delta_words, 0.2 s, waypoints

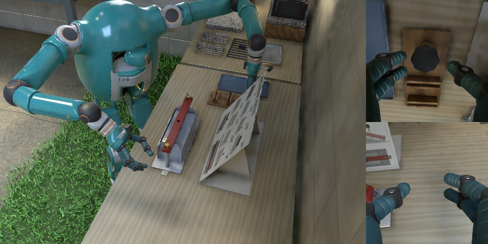R -101 887 797, 75 61 -27, -34 0 -94, 45, tips 0 -31 146, 12 30 146, -12 31 146. L 331 963 1307, 3 100 0, -26 0 -97, 53, tips 0 36 146, 12 -35 147, -12 -34 147. Base. Camera 1066, 2 67 74, 100 -3 0

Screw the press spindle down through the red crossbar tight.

R right 0t500500500i500500500m500500500 L right 1 down 20 near 1 tipaway 0 open 1t500500500i500500500m500500500 B500500500
